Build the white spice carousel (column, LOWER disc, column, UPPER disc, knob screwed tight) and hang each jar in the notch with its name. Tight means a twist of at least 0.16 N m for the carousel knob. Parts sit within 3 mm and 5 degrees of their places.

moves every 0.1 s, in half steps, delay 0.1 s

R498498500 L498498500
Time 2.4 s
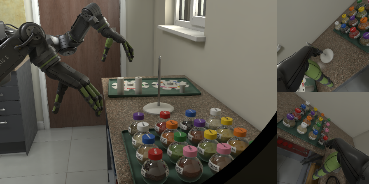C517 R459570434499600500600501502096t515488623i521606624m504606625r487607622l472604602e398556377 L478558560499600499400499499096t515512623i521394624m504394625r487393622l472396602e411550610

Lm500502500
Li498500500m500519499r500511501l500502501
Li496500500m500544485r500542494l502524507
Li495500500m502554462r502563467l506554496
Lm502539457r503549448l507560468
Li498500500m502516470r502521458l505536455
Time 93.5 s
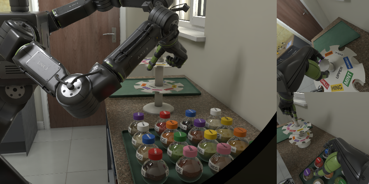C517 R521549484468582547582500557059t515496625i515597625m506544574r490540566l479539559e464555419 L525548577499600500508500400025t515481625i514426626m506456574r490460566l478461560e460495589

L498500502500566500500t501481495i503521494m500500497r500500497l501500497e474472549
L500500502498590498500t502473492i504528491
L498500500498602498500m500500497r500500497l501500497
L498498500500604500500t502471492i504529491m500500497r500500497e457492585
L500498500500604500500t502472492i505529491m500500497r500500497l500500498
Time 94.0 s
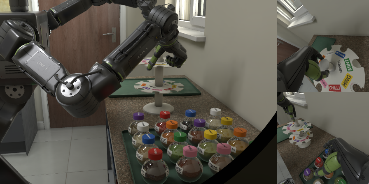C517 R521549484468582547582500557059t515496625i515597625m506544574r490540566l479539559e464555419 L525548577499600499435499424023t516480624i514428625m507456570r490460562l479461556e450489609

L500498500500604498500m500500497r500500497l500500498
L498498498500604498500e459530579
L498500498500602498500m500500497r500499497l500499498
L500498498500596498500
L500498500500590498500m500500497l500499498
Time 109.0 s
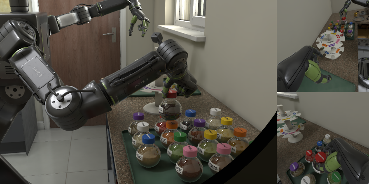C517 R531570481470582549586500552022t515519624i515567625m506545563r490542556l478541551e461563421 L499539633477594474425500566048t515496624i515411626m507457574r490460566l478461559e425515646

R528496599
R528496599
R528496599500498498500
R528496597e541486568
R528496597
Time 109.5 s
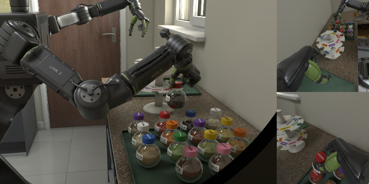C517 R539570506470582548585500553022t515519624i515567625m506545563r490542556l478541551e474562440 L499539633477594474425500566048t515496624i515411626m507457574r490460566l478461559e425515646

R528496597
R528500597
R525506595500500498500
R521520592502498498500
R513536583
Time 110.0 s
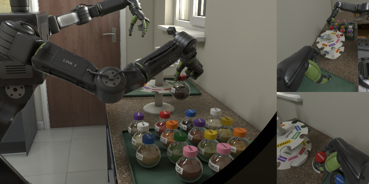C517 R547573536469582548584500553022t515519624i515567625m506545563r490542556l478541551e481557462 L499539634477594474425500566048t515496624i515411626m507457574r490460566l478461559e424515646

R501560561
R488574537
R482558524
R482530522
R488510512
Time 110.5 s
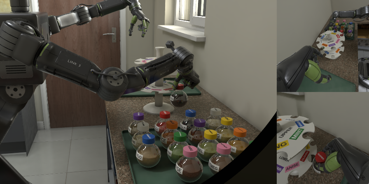C517 R546587548469582549585500553022t515519624i515567625m506545563r490542556l478541551e478563470 L499539633477594474425500566048t515496624i515411626m507457574r490460566l478461559e424515646

R494500503
hold
hold
hold
hold
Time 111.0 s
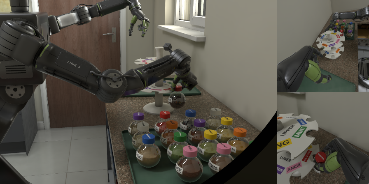C517 R545588549470582549585500553022t515519624i515567625m506545563r490542556l478541551e478563470 L499539633477594474425500566048t515496624i515411626m507457574r490460566l478461559e424515646

R497496494
hold
R499498494
hold
hold
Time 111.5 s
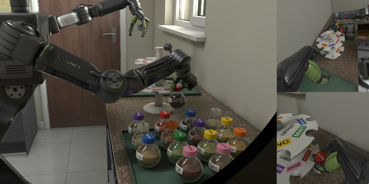C517 R545588548470582549585500553022t515519624i515567625m506545563r490542556l478541551e478564470 L499539633477594474425500566048t515496624i515411626m507457574r490460566l478461559e424515646

hold
R491500506
R482504515
R478502524
R483498528
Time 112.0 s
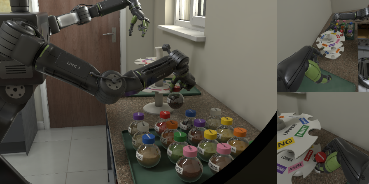C517 R543589552470582549585500553022t515519624i515567625m506545563r490542556l478541551e477565470 L499539633477594474425500566048t515496624i515411626m507457574r490460566l478461559e424515646

R506496531
R528496533
R532496531
R522496522
R510498508500500498500
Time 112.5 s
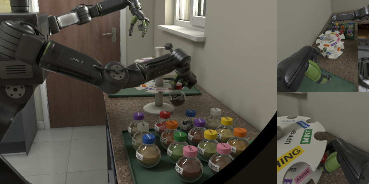C517 R548589561469582549585500553022t515519624i515567625m506545563r490542556l478541551e480558482 L499539634477594474425500566048t515496624i515411626m507457574r490460566l478461559e425515646

R498500498
R495502495
R495502495
hold
hold
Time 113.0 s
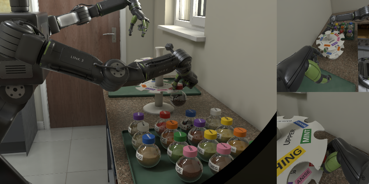C517 R548590561470582549585500553022t515519624i515567625m506545563r490542556l478541551e479558482 L499538633477594474425500566048t515496624i515411626m507457574r490460566l478461559e424515646

R498500498
hold
hold
Rt500515497i503484495r500501500
Rt500505499i501495499
R497496496t500499500i500501500r500499500
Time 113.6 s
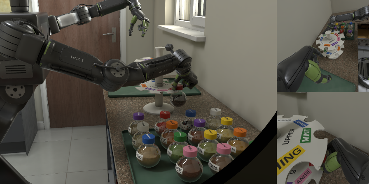C517 R548590561470582548585500553023t515519624i515567625m506545563r490542556l478541551e479558483 L499539633477594474425500566048t515496624i515411626m507457574r490460566l478461559e424515646

Rt500497500i499503500r500499500
Rt500495500i500505500
Rt500484500i500520500m500499505r500500503l500500503
Rt500476500i500527500m500500506r500499504l500499503
Rt500477498m500500506r500499507l501498506
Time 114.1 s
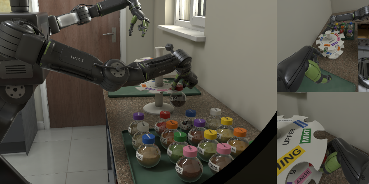C517 R548590561470582548585500553042t515507625i514583626m506544566r490541558l478541553e479558482 L499539633477594474425500566048t515496624i515411626m507457574r490460566l478461559e424515646

Rt500488498m500500506
Rt500501500m500499505r500500504l500500503
R499496496t500506501i501500500r500500502l500500502
R507486484r500500502
R515476471m500500501
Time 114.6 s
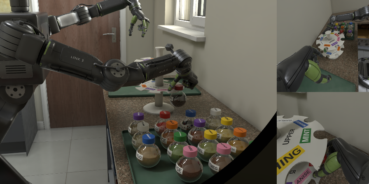C517 R549590560470582548585500553061t515495624i515598626m506544573r490540565l478539558e480557482 L499539633477594474425500566048t515496624i515411626m507457574r490460566l478461559e424515646

R516476442l501500501
R511480417500502500500
R500490398500506502500e497520419
R489496394500506502500
R483502393500504500500
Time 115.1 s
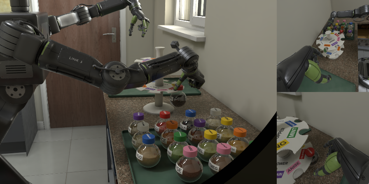C517 R551586538471582549586500551059t515496624i515597626m506544574r490540566l479539560e480560465 L499538633477594474425500566048t515496624i515411626m507457574r490460566l478461559e424515646

R483502395500504500500
R485502395500506502500
R485500395502506502500
R485502393502504500500
R486502393500504500500
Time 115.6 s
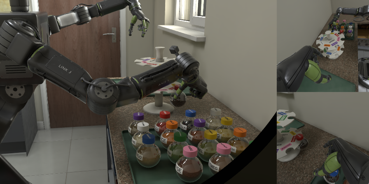C517 R548586512474582551589499546059t515496624i515597626m506544574r490540566l479539560e472567443 L499539633477594474425500566048t515496624i515411626m507457574r490460566l478461559e424515646

R486502393500506502500
R485502393500506502500
R485502395500504500500
R485502395500504500500
R485502395500506502500
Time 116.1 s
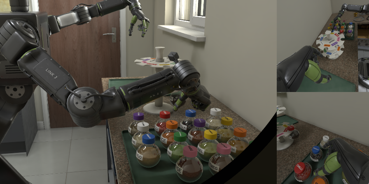C517 R545587483477582552591499542059t515496624i515597626m506544574r490540566l479539560e463567427 L499538633477594474425500566048t515496624i515411626m507457574r490460566l478461559e425515646

R485502393500506502500
R485502393500504500500
R485502395500504500500e477480462
R485502395500506502500
R485502397500506500500
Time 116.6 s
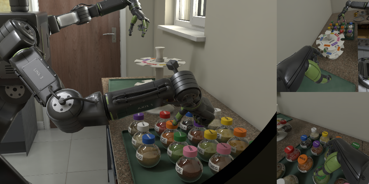C517 R541588454479582553593500537059t515496624i515597626m506544574r490540566l479539560e455563415 L499538633477594474425500566048t515496624i515411626m507457574r490460566l478461559e425515646

R486502401500504500500
R487502409500504500500
R490508437
R492516465498502500500
R496512487
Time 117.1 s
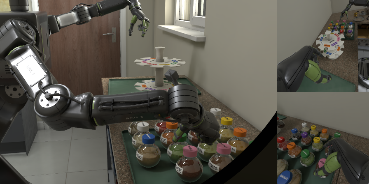C517 R539590431481582554594499534059t515496624i515597626m506544574r490540566l479539560e453560411 L499538633477594474425500566048t515496624i515411626m507457574r490460566l478461559e425515646

hold
hold
hold
hold
hold
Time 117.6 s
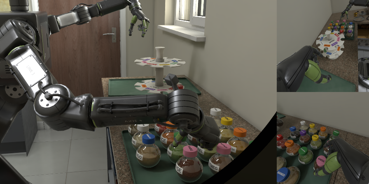C517 R538591430481582554594500533059t515496624i515597626m506544574r490540566l479539560e453560411 L499538633477594474425500566048t515496624i515411626m507457574r490460566l478461559e425515646

R496498503
R497498505
hold
hold
R497512496t500506500i500495500
R497526492t500512500i500489500
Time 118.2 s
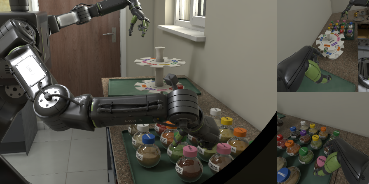C517 R538591431481582554594500533059t515497624i515597626m506544574r490540566l479539560e453561411 L499538633477594474425500566048t515496624i515411626m507457574r490460566l478461559e425515646

R497530494t500511500i500489500
R497526496t500511500i500490500
R498516500t500511500i500489500
R496504501500500500500t500510500i500489500
Rt500509500i500488500
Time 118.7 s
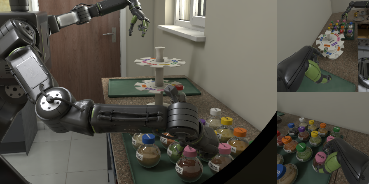C517 R538598430481582554594500533032t515515625i515579626m506544574r490540566l479539560e453562413 L499538633477594474425500566048t515496624i515411626m507457574r490460566l478461559e425515646

Rt500509500i500487500
Rt500509500i500494500
Rt500502499i500495498
Rt501509497i501488496m500500498r500500498l500500498
Rt502517495i503480494m500500497r500500497
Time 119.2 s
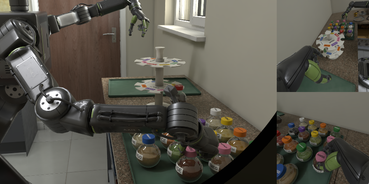C517 R538598429481582554594500533022t515520625i515570626m506544574r490540566l479539559e453562413 L499538633477594474425500566048t515496624i515411626m507457574r490460566l478461559e425515646

R498494500t502520495i503481495m500500497r500500497l500500497
R498480500t502521496i503481495m500500497r500500497
R498460500m500500497r500500497l501501498
R499434504500498500500i502480494m500500497r500500497l501501498
R498414513500496500500m500500497r500500497l500501498
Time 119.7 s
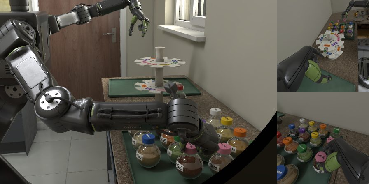C517 R538593430481582554594500533021t515521624i516569625m506544569r490540561l479540556e453560411 L499538633477594474425500566048t515496624i515411626m507457574r490460566l478461559e425515646

R497408529500496500500
R495416550500496500500m500500497r500501497l500500498
R495434572500496500500e506490499
R495454586m500500497l500501498
R495474596502496500500
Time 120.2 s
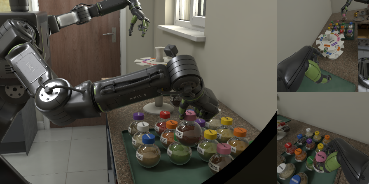C517 R537571445479582553593500537021t515521624i515569625m506544564r490541557l478541552e455556410 L499539633477594474425500566048t515496624i515411626m507457574r490460566l478461559e425516646

R494486601m500501498r500501499l500501499
R494494601502498500500
R494496599500496498500
R492496601r499501499
R492496601502498500500
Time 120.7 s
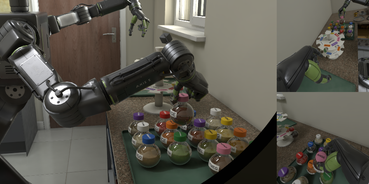C517 R536570470477582552592500540021t515521624i515569625m506545563r490542556l478542551e459561417 L499538633477594474425500566048t515496624i515411626m507457574r490460566l478461559e425515646

R494498599502496500500
R494496599
R494496599500498500500
R494496599500496500500
R494496599
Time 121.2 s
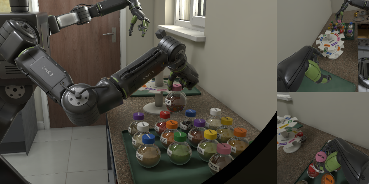C517 R535570501475582551590500543021t515521624i515569625m506545563r490543556l478542551e467564430 L499539633477594474425500566048t515496624i515411626m507457574r490460566l478461559e425515646

R492498599502498498500
R492500599502498498500
R493508597500496500500
R494524591500496500500
R492542581
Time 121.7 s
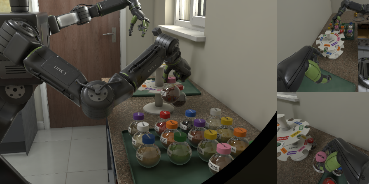C517 R533572526474582551589500546021t515521624i515569625m506545563r490543556l478542551e474566446 L499539633477594474425500566048t515496624i515411626m507457574r490460566l478461559e425515646

R492562558500498498500e496522535
R492570536500496498500
R494552525
R494528523502500500500
R495510515
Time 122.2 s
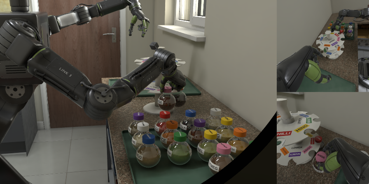C517 R532587540473582550588500548021t515521624i515569625m506545563r490543556l478542551e472572454 L499538633477594474425500566048t515496624i515411626m507457574r490460566l478461559e425515646

hold
hold
hold
hold
hold
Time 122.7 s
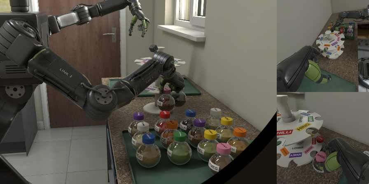C517 R532588541473582550588500547021t515521624i515569625m506545563r490543556l478542551e472572454 L499539633477594474425500566048t515496624i515411626m507457574r490460566l478461559e425515646

R499496496
R499496494
hold
hold
hold
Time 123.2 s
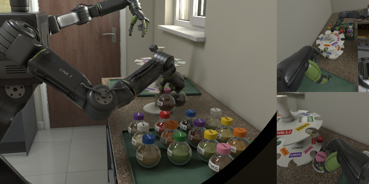C517 R532588540473582550588500547021t515521624i515569625m506545563r490543556l478542551e472572454 L499539633477594474425500566048t515496624i515411626m507457574r490460566l478461559e425515646

R496500509
R492502522
R489500530
R494498532
R501496530
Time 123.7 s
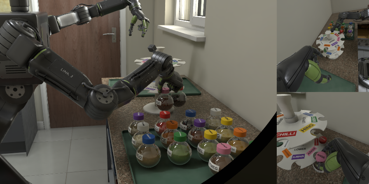C517 R531589547473582550588500547021t515521624i515569625m506545563r490543556l478542551e472572458 L499539633477594474425500566048t515496624i515411626m507457574r490460566l478461559e425515646

R513496526
R535496522
R553498523
R558496530500500498500
R553496535
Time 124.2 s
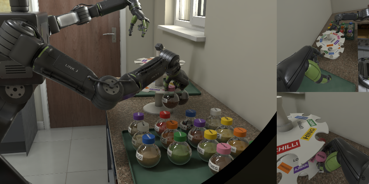C517 R541589555473582550588500548021t515521624i515569625m506545563r490543556l478542551e477566470 L499539633477594474425500566048t515496624i515411626m507457574r490460566l478461559e425515646

R538496532
R525496524
R510498510
R500500498
R497504492
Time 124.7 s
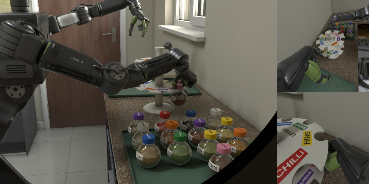C517 R548590560473582550588500547021t515521624i515569625m506545563r490543556l478542551e479560479 L499539633477594474425500566048t515496624i515411626m507457574r490460566l478461559e424515646

R497502496
R496500499
hold
R497498496
hold
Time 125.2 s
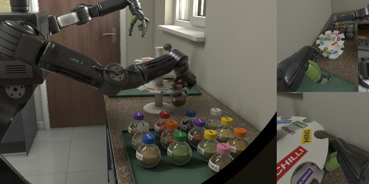C517 R548590561473582550588500547021t515521624i515569625m506545563r490543556l478542551e479560479 L499539633477594474425500566048t515496624i515411626m507457574r490460566l478461559e424515646

Rt502515497i502485497
Rt500505499i500495499
Rt500499500i500501500
Rt499497500i500503500
Rt500495500i501504500
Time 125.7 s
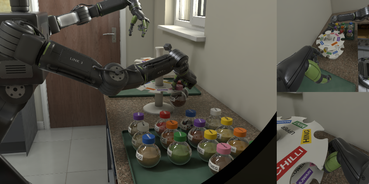C517 R548590560473582551588500547024t515519624i515572626m506545563r490543556l478542551e479560479 L499539633477594474425500566048t515496624i515411626m507457574r490460566l478461559e424515646

Rt500484500i500517500m500499505r500500503l501498502
Rt500477500i500525500m500499506r500499504l500499503
Rt500483500i500519500m500500506r500498507l501498506
Rm500500506r500500504
Rm500500505r500500504l500500503
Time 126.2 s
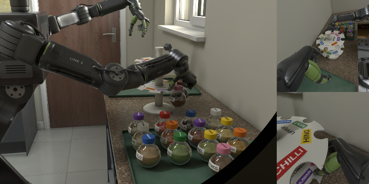C517 R548590560473582551588500547059t515496625i515597626m506544570r490541562l479539557e479560479 L499539633477594474425500566048t515496624i515411626m507457574r490460566l478461559e424515646

R499494496m500500504l500500502
R507486484r500500502
R513478471
R499478447r500499501l501500501
R477482429
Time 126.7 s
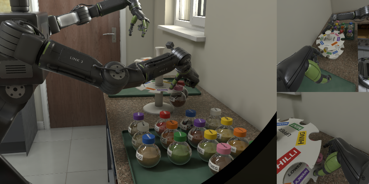C517 R549586555473582551588499547059t515496625i515597626m506544574r490541565l479539559e480560475 L499539634477594474425500566048t515496624i515411626m507457574r490460566l478461559e424515646

R453492419r500499501
R437498420500498502500e473540407
R431502421e465536407
R431504423e459532412
R431504423
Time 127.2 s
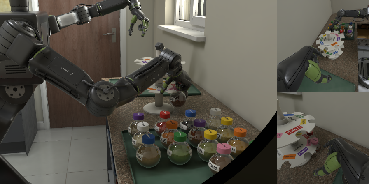C517 R534586533474583550588499548059t515496625i515597626m506544574r490540566l479539560e471571449 L499538633477594474425500566048t515496624i515411626m507457574r490460566l478461559e424515646

R431504421502498502500
R431502421
R431504421
R431504421
R431504421
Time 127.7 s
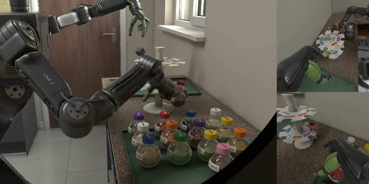C517 R515587512473582550588499548059t515496625i515597626m506544574r490540566l479539560e456574426 L499538633477594474425500566048t515496624i515411626m507457574r490460566l478461559e425515646

R433502425
R441504432500498502500
R458512451
R477518472
R490512490
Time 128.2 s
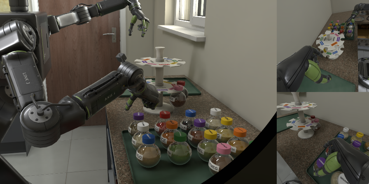C517 R502590497473582550587499549059t515496625i515597626m506544574r490540566l479539560e441571410 L499538633477594474425500566048t515496624i515411626m507457574r490460566l478461559e425515645

hold
hold
hold
hold
hold
R499514496t500511500i500490500
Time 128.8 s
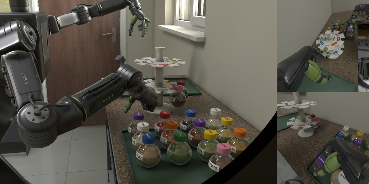C517 R502591496472582550587500549059t515496625i515596626m506544574r490540566l479539560e441571410 L499538633477594474425500566048t515496624i515411626m507457574r490460566l478461559e425515645

R499528496
R499532496t500510499i500491499
R499530496t500509499i500491499
R498518498t500511500i500489500
Rt500512500i500488500
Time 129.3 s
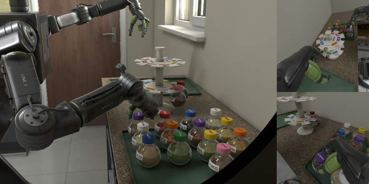C517 R502598496472582550587500549034t515513624i515580625m506544574r490540566l479539560e439573410 L499539633477594474425500566048t515496624i515411626m507457574r490460566l478461559e425515645

R498498498t500510500i500488500
Rt500509500i500488500
Rt500502500i500498500
Rt501505499i501494498m500500499r500500499l500500499
Rt501513497i501486496m500500497r500500497l500500497
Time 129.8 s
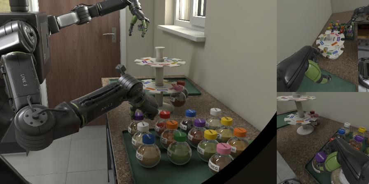C517 R502598496472582550587500549022t515520625i515571626m506544574r490540566l479539559e439573410 L499539633477594474425500566048t515496624i515411626m507457574r490460566l478461559e425515645

Rt501518495i502481494
Ri502482495m500500497r500500497l501500497
Rt502520495i503480494m500500497r500500497
Ri503480495m500500497l501501498
R498498500m500500497r500500497l500500498
hold
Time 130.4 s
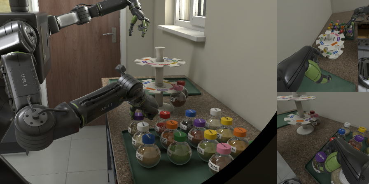C517 R502598496472582550587500549021t515521624i515570625m507544568r490540560l479540555e439573410 L499538633477594474425500566048t515496624i515411626m507457574r490460566l478461559e425515645

Rm500500497r500501497l500500498
hold
Rm500500497r500501498l500501498
R498488498
R498470498
R507448507m500501499r500501499l500501499
